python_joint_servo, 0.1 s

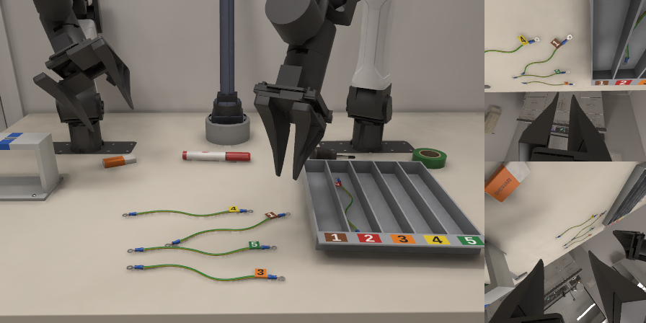R joints 12 -58 146 47 71 19, 213 -197 123, 59 46 -67, -18 88 45, 75. L joints 34 3 112 30 93 5, 384 92 96, 51 -27 -81, 46 89 -1, 22. Camera 924 21 344, -92 1 -40, 1 100 0
right.servo_j([0.216, -1.020, 2.543, 0.826, 1.246, 0.334])
right.gripper.move(0.075)
left.servo_j([0.586, 0.045, 1.960, 0.518, 1.627, 0.096])
left.gripper.move(0.022)

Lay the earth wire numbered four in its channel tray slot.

left.servo_j([0.689, 0.141, 1.869, 0.531, 1.558, -0.008])
